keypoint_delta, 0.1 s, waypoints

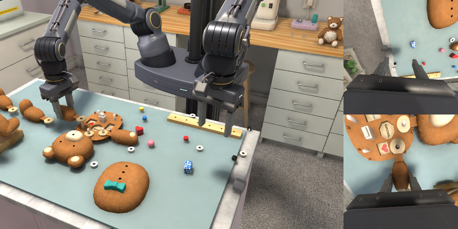R -359 559 841, 0 100 1, -52 1 -86, 40. L 107 441 601, 0 100 -1, -79 0 61, 63. Base. Camera 625, 0 56 83, 100 0 0

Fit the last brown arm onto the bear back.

R500514498496499493505499509 L500500500 B500499500
